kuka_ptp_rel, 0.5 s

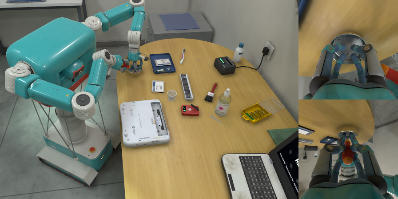R joints 88 14 -65 112 55 -60 -6, 315 199 852, 12 75 -65, -61 57 55, 17, tips 0 -16 122, 14 0 122, 0 14 122, -16 0 122. L joints 81 87 -73 140 -87 80 16, 332 292 775, 0 0 -100, 58 -82 0, 22, tips 0 17 123, 18 0 123, 0 -18 123, -18 0 123. Torso joints 260. Base. Camera 921 -764 1674, -30 65 -69, 90 44 3

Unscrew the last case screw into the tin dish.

R: PTP_REL {A1 -1.47, A2 8.88, A3 11.18, A4 4.99, A5 14.27, A6 -11.07, A7 19.19}
R: GRIP(1.9)
L: PTP_REL {A1 -0.02, A2 0.03, A3 0.00, A4 -0.01, A5 0.00, A6 -0.03, A7 -0.05}
L: GRIP(21.8)
